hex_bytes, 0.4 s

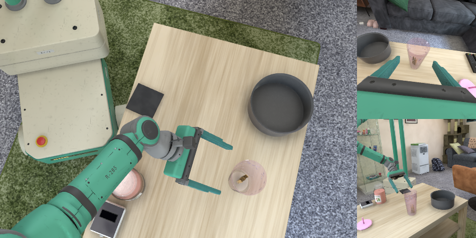R 113 955 92, 74 63 -22, -29 0 -96, 114. Camera 1591, 0 97 24, 100 0 0

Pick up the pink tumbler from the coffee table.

7FC7FCAE68008008001C0
